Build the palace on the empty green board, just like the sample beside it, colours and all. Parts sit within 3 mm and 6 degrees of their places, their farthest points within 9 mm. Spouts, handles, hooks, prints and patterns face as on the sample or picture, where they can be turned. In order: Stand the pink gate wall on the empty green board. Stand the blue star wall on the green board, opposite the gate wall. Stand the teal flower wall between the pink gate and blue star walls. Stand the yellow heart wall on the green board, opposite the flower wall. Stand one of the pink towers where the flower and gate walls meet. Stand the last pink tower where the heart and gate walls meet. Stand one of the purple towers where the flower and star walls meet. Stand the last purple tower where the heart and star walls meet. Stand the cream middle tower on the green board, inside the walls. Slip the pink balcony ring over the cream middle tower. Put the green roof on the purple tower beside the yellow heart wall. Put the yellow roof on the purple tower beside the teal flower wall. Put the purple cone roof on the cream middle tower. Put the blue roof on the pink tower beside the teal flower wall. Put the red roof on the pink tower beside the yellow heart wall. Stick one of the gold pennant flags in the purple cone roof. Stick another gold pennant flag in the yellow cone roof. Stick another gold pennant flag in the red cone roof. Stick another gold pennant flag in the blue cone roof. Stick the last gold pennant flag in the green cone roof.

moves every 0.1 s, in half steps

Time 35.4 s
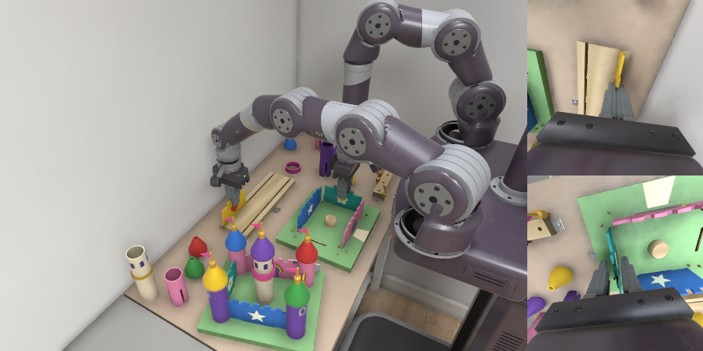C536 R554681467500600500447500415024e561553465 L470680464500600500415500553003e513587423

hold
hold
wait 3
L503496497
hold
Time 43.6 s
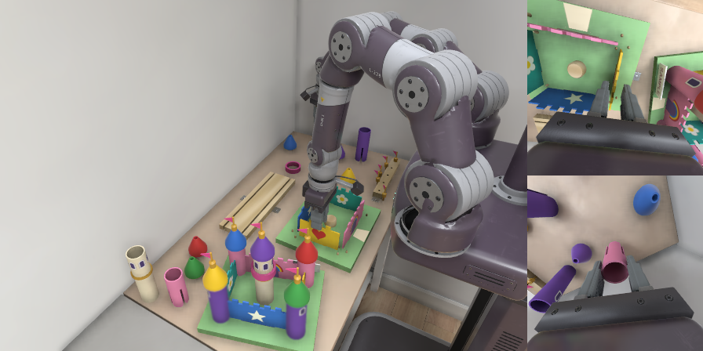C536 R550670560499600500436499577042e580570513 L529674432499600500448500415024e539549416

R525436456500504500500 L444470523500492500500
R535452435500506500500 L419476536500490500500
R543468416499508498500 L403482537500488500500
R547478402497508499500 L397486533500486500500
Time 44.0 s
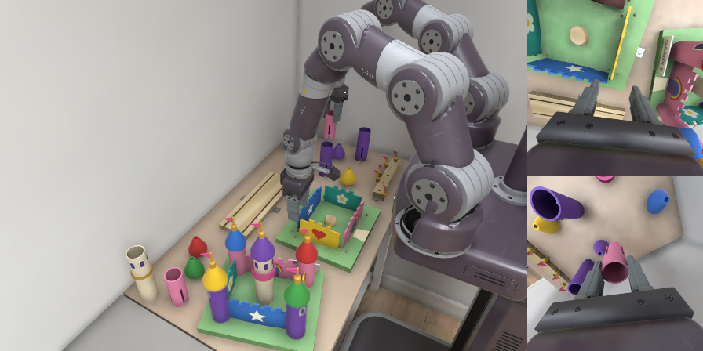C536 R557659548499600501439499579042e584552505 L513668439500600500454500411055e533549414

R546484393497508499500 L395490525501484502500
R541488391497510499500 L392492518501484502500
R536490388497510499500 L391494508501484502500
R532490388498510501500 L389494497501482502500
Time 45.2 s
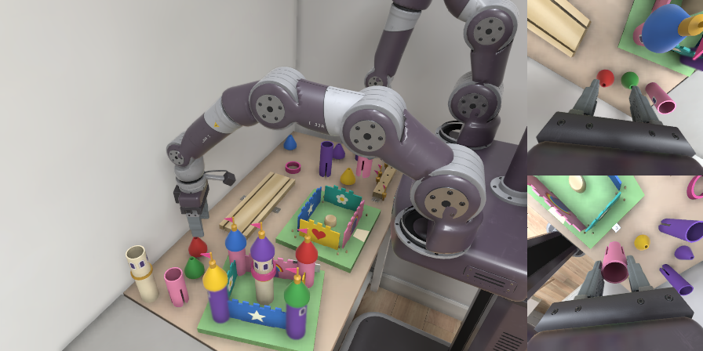C536 R570652477500600501456499590042e590528465 L450665421501600500492500400055e502568397

R491504398496508501500 L455498399499484503500
R492516414496508501500 L463502396500486500500
R496526444 L472508404500488500500
R497526472 L478514417499490503500
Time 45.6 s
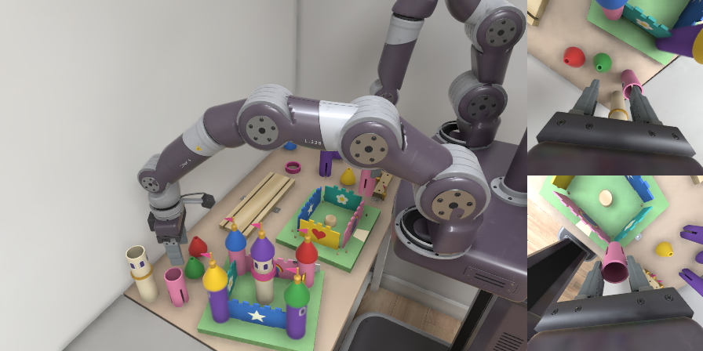C536 R568655460500600501461499592042e585529456 L441665399501600501503501400055e497570385

R501518489e488516496 L487520443499492503500
L494520470498496501500
L501510489
L503502497
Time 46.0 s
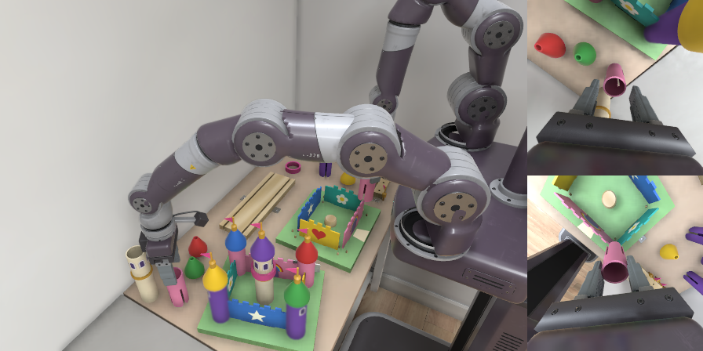C536 R568657458499600500461500592042e584531455 L438669391500600500506500400055e496574381

hold
hold
hold
hold
R503500501 L503496503
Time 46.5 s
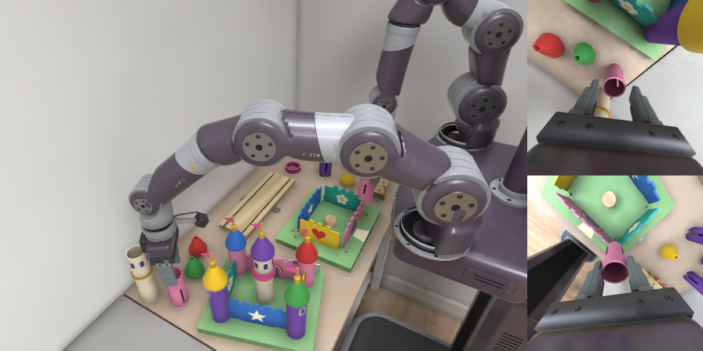C536 R568657458499600500461500592042e583531455 L439670391500600500506500400055e496574381

R503500503
L503496503
hold
hold
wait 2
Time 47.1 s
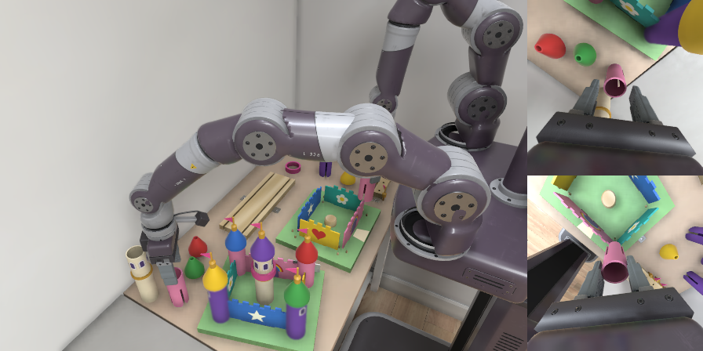C536 R568657458499600500461500592042e583532456 L439670391500600500506500400055e496573381

R505500503500502500500
R505504503
R503508501
R503510501
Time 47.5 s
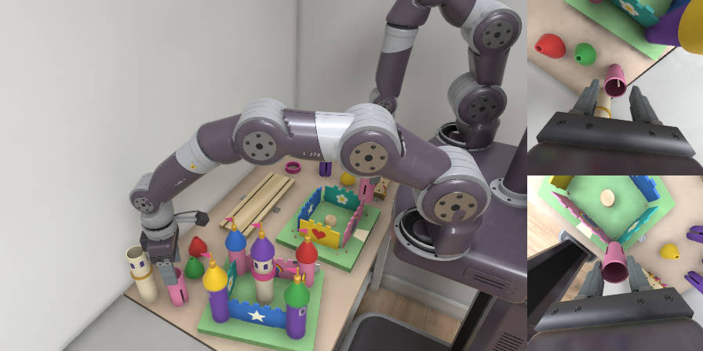C536 R568659459500600500462500592042e582532456 L439670391500600500506500400055e496573381

R503510501
R503510501
R502510499
R502510499
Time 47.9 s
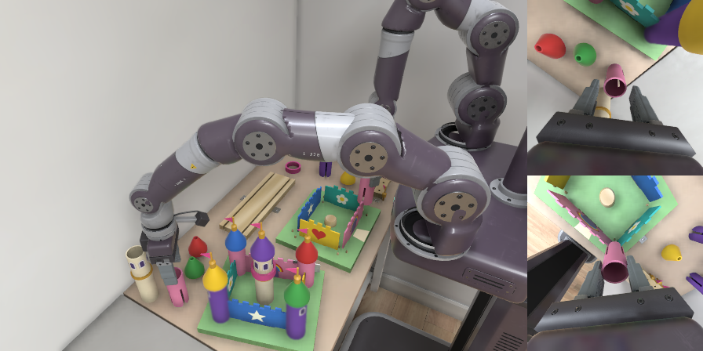C536 R568661459500600500462500592042e580534457 L439670391500600500506500400055e496573381

R504510501
R503510501
R500510500
R502510499
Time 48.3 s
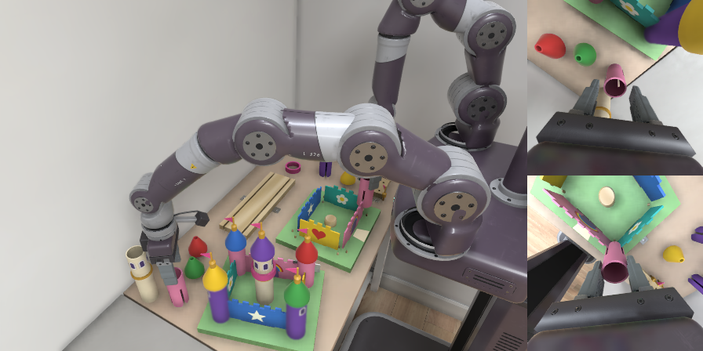C536 R568664459500600500462500592042e578537457 L439670391500600500506500400055e496573381

R504510501
R503510501
R502510499
R502510499
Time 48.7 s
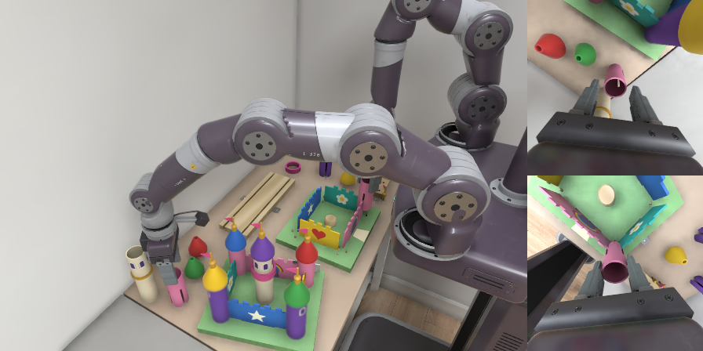C536 R568666459500600500462500592042e575539457 L439670391500600500506500400055e496573381

R502510499
R503508501
R503508501
R503510501
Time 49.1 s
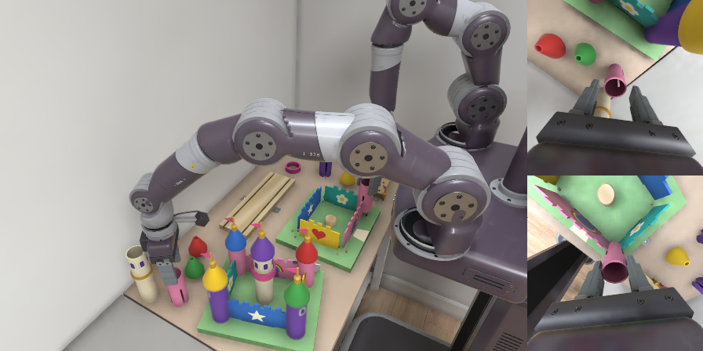C536 R568669459500600500462500592042e573541458 L439670391500600500506500400055e496573381

R502510499
R502510499
R502510499
R503510501
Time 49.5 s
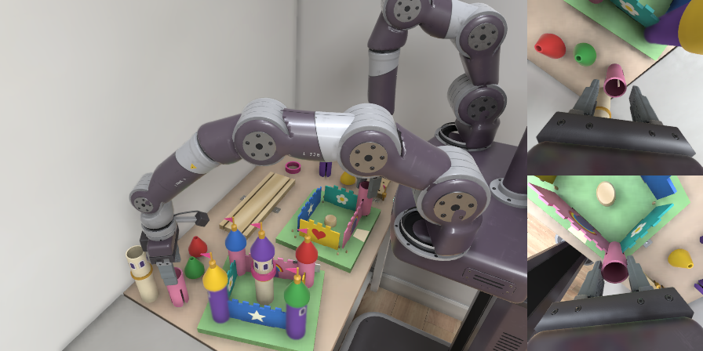C536 R568671459500600500462500592042e571544458 L439670391500600500506500400055e496573381

R503510501
R503510501
R502510499
R502510499
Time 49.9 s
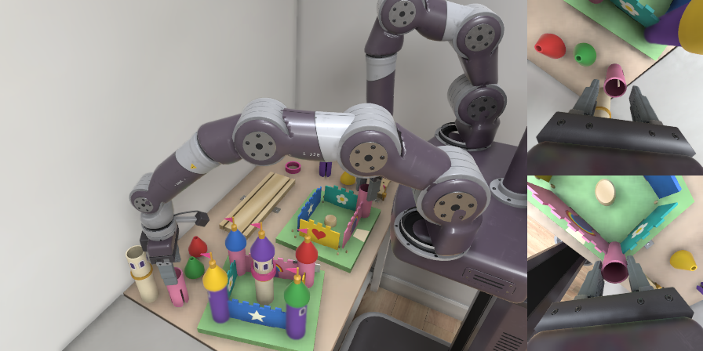C536 R568674459500600500462500592042e569546459 L439670391500600500506500400055e496573381

hold
R503498501
hold
hold
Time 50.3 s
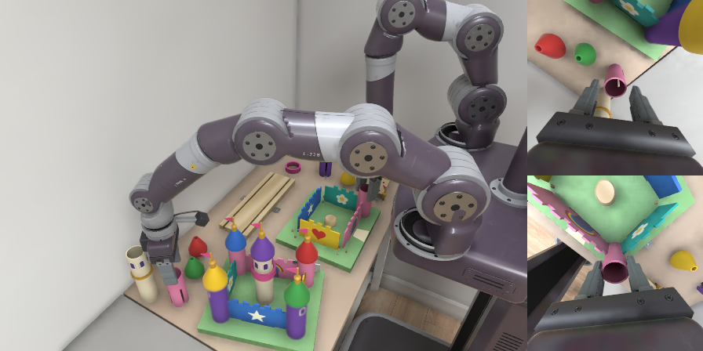C536 R568674459500600500462500592042e569546459 L439670391500600500506500400055e496574381

hold
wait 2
R503498501500500500513
hold
hold
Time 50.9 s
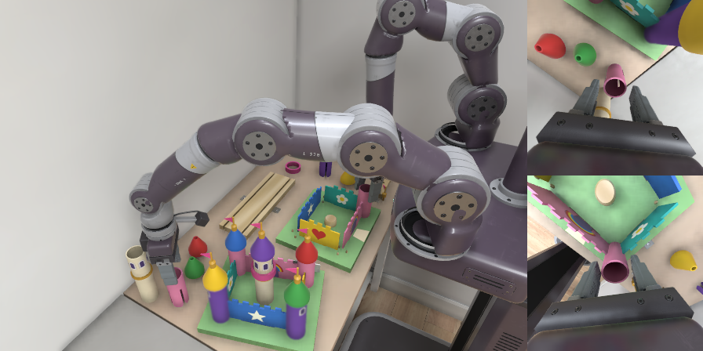C536 R568674459500600500462500592055e569546459 L439670391500600500506500400055e496573381

hold
R502496499 L503496501
R503478501 L502486499500496500500
R501460504500498500500 L502480499500486500500
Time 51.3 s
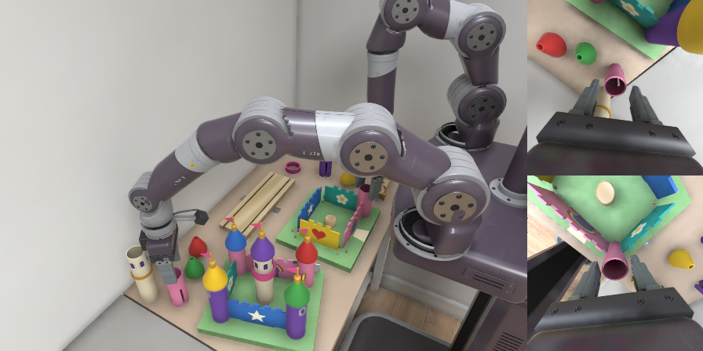C536 R568671459500600500462500592055e571544458 L438668391500600500509500400055e496573381

R494456513500490500500 L502482499500464500500
R480460528500480500500e518468517 L503490501500444500500e500502500
R461470553500464500500e517480530 L503494501498432501500e502500499
R450478576500448500500 L503498501498428501500
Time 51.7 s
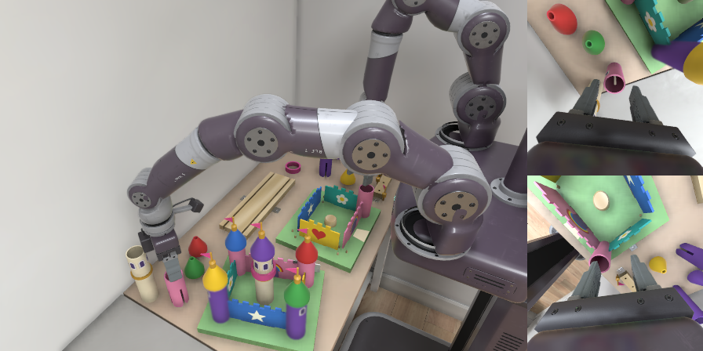C536 R562663467500600500443500582055e576537462 L439667391500600500550500413055e496572381

R448482589500438500500 L503498501500426500500
R451486599502436499500 L502498499501426502500
R459492603504434501500 L502504499500432500500
R466496605503434501500 L502508499500442500500
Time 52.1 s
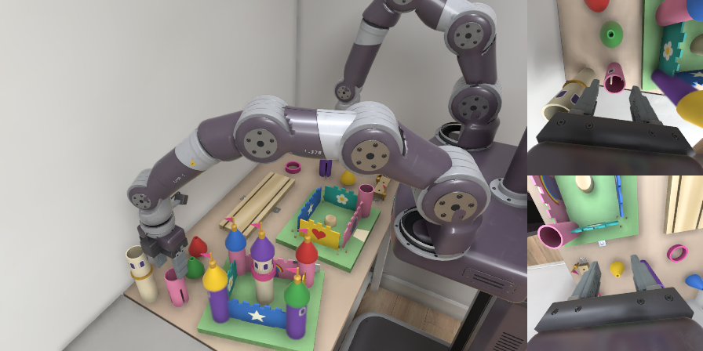C536 R552661488499600499411500546055e577539473 L438667391500600500587500450055e496572381

R473498608502434499500 L502512499498458501500
R482500608502436499500 L504512501498476501500
R490504601503442501500 L503508501500490500500
R498508587503450501500
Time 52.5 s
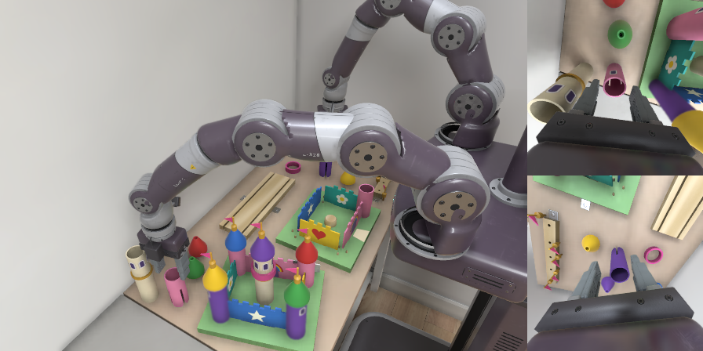C536 R548661510499600499400500503055e577544485 L438670391500600500594500465055e496574381

R502512563504464501500
R502514537504478501500 L504496499501500502500
R501508516502490499500
hold
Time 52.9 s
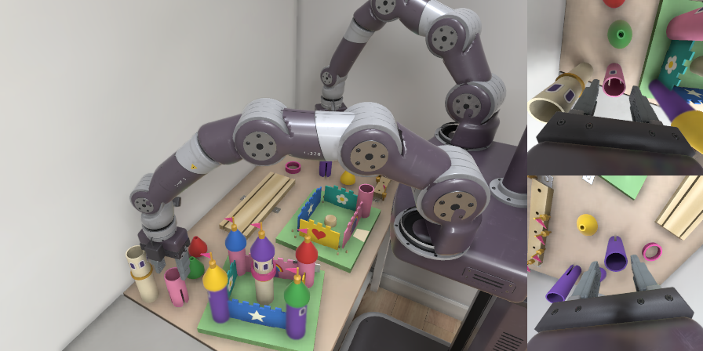C536 R548664517500600500401500488055e577548490 L439670391500600500594500465055e496574381

hold
hold
hold
L502518499
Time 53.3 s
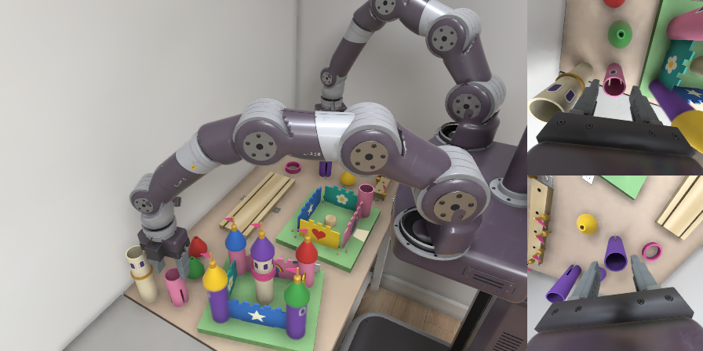C536 R548664517500600500401500488055e577548490 L439670391500600500594500465055e496574381

L503536501
L503536501
L502526499
hold
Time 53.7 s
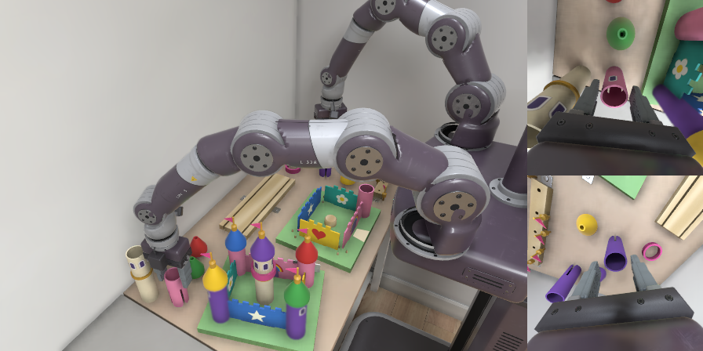C536 R548664517500600500401500488055e577548490 L439678391500600500594500465055e495579381

L502502499
hold
L502498499500500500485
hold
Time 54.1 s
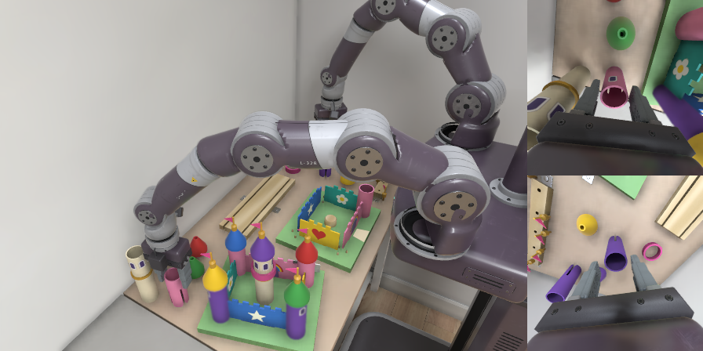C536 R548664517500600500401500488055e577548490 L439678391500600500594500465042e494580381

hold
hold
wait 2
L502476499
L503452501
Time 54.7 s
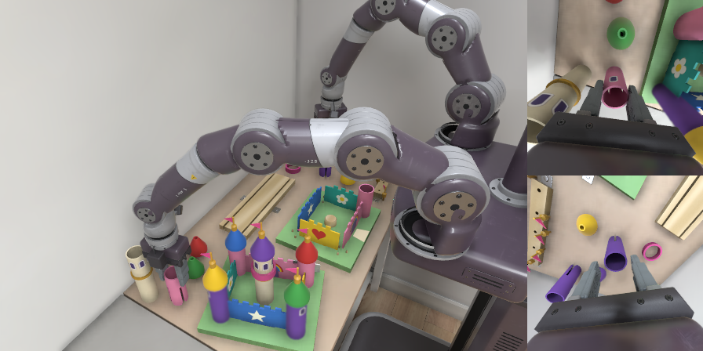C536 R548664517500600500401500488055e577548490 L438674391500600500594500465042e495578381

L506432506500504500500
L510426518500510500500
L520434540500520500500
L531448561499534498500
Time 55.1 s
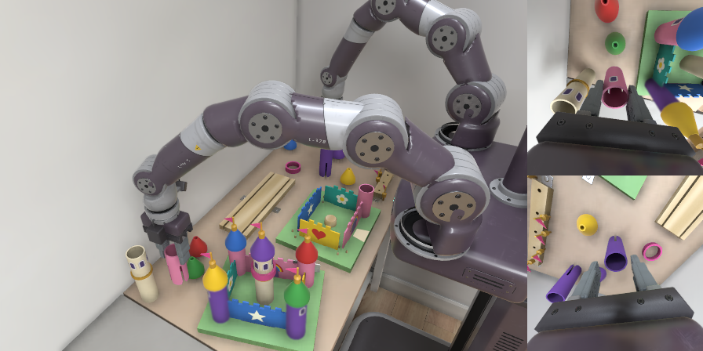C536 R548664517500600500401500488055e577548490 L442660397499600500589501455042e499567383

L543466576499546498500
L550482586500554500500
L557488588500558500500
L562490584501562497500
